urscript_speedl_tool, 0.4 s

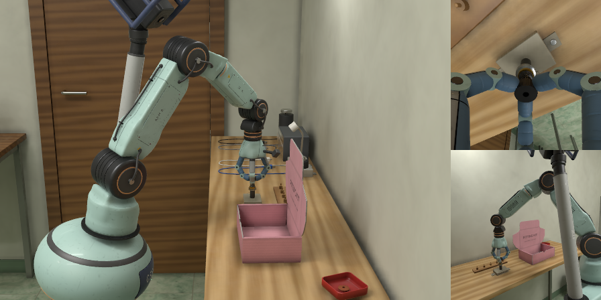R 92 606 1765, 0 100 1, -90 1 -43, 18, tips 0 -17 131, 15 8 131, -15 7 132. Base. Camera 681, 0 27 96, 100 0 0

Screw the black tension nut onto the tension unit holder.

speedl(in_tool([-0.001, -0.001, 0.008, 0.00, 0.00, 0.00]), a=5)
rq_move(250)
set_thumb([0.000, 0.000, 0.000])
set_index([0.000, 0.000, 0.000])
set_middle([0.003, -0.003, -0.002])
set_base([0.000, 0.000, 0.000])
